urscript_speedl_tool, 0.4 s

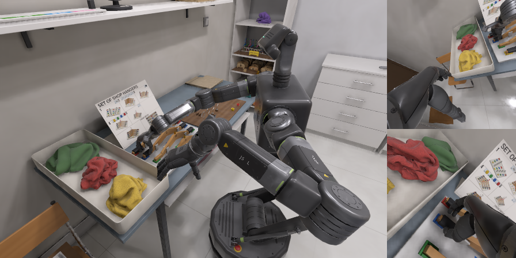R -261 750 879, -1 100 1, -91 -1 42, 36, tips 15 21 124, 24 72 125, 6 72 125, -10 40 66, -21 40 59. L -43 512 482, 0 100 0, 99 0 -17, 96, tips 15 12 123, 21 -106 124, 4 -106 125, -13 -107 122, -28 -104 102. Base. Camera 806, 0 57 82, 100 0 0

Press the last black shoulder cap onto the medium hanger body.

speedl(in_tool([-0.051, -0.021, -0.187, 0.01, -0.05, -0.31]), a=5) # right
rq_move(158) # right
set_thumb([0.000, 0.000, 0.000]) # right
set_index([0.000, 0.000, 0.000]) # right
set_middle([0.000, 0.000, 0.000]) # right
set_ring([0.000, 0.000, 0.000]) # right
set_little([0.001, -0.002, 0.001]) # right
speedl(in_tool([0.000, -0.001, 0.000, 0.00, 0.00, 0.00]), a=5) # left
rq_move(0) # left
set_thumb([0.000, 0.000, 0.000]) # left
set_index([0.000, 0.000, 0.000]) # left
set_middle([0.000, 0.000, 0.000]) # left
set_ring([0.000, 0.000, 0.000]) # left
set_little([0.000, 0.000, 0.000]) # left
set_base([0.000, 0.000, 0.000])
